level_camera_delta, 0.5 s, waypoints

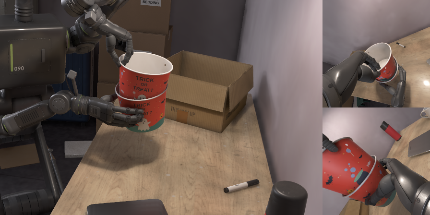R -50 531 1283, 87 -5 49, 49 10 -86, 96, tips 15 -18 119, 23 116 118, 4 114 120, -11 110 119, -28 109 99. L -88 393 1261, 13 99 5, -95 14 -28, 0, tips 15 -40 124, 24 -50 124, 6 -50 124, -10 -43 56, -22 -41 51. Camera 1556, 3 39 92, 100 -9 0

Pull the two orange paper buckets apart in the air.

R500514502500500501471t499532507i498475509m500483506r499489503l500494504 L500494499500500500500t505469484i495515492m498515490r500500500l500500500
